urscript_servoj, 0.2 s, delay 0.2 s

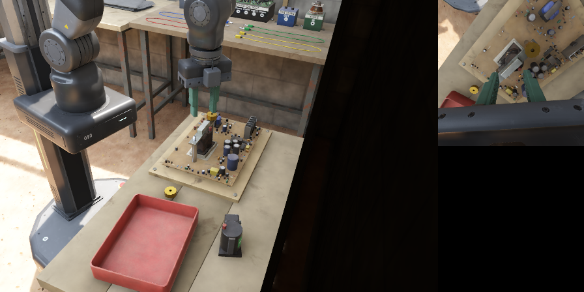R joints -13 29 91 0 60 39, 515 35 984, 0 0 -100, 45 90 0, 38. Torso joints 448. Camera 922 -502 1375, -44 67 -59, 81 59 6
servoj([-0.2224, 0.5007, 1.5882, -0.0043, 1.0534, 0.6864])
rq_move(167)
set_torso([0.448])

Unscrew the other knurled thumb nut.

servoj([-0.3339, 0.5017, 1.6069, -0.0027, 1.0349, 1.0252])
